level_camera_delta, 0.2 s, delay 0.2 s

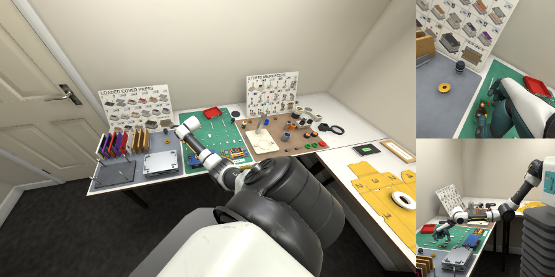R -153 680 604, -20 98 -6, -21 2 98, 29, tips 16 16 107, 16 77 107, 6 44 75, -10 40 66, -21 40 60. Base. Head -47 49. Camera 1504, 0 76 65, 100 -1 0

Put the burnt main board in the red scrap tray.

R498530503501500501501t500500500i500500500m500500500r500500500l500499500 B500500500
